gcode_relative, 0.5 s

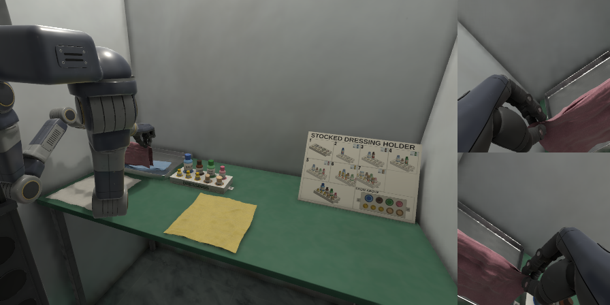R 517 42 187, 42 -1 -91, 91 0 42, 0, tips 15 32 124, 23 45 124, 6 45 125, -10 43 56, -22 42 51. L 518 251 187, 43 -1 -90, -90 0 -43, 0, tips 16 -32 124, 24 -46 124, 6 -48 124, -10 -43 56, -22 -42 51. Base. Camera -319 -621 541, 89 29 -36, 32 -95 3

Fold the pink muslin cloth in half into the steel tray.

T1 G91 G1 X95.6 Y2.9 Z-4.9 A0.1 B-4.7 C0.0 S0.0
T2 G91 G1 X95.8 Y2.7 Z-5.2 A0.3 B-4.7 C-0.2 S0.0
